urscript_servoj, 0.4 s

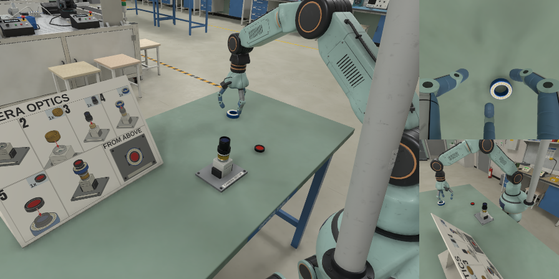R joints -4 38 71 0 61 9, 587 40 76, 0 0 -100, 100 -9 0, 75, tips 0 -45 147, 39 23 147, -39 23 147. Torso joints 219. Base. Camera -250 598 551, 74 -40 -54, -45 -89 5
servoj([-0.0642, 0.6693, 1.2366, -0.0074, 1.0648, 0.1534])
rq_move(121)
set_thumb([0.000, -0.045, 0.147])
set_index([0.039, 0.023, 0.147])
set_middle([-0.039, 0.023, 0.147])
set_torso([0.219])
set_base([0.000, 0.000, 0.0000])

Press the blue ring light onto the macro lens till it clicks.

servoj([-0.0093, 0.8290, 0.9846, 0.0000, 1.1489, -0.1707])
rq_move(120)
set_thumb([0.000, -0.046, 0.147])
set_middle([-0.039, 0.024, 0.146])
